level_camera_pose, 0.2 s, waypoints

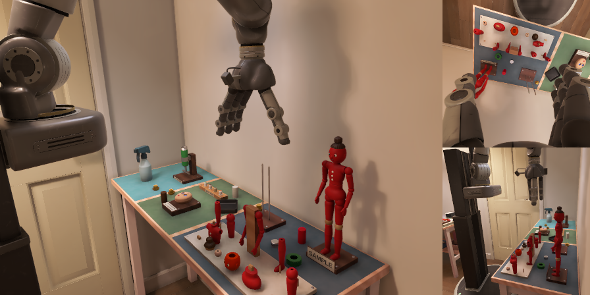R 72 199 823, 0 100 0, -69 0 72, 152, tips 0 -92 176, 30 90 178, 0 90 178, -30 90 178. Base. Camera 1243, -1 28 96, 100 5 0
R518550456500600500431500572152t500500500i500500500m500500500r500500500 B500500500

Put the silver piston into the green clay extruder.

hold
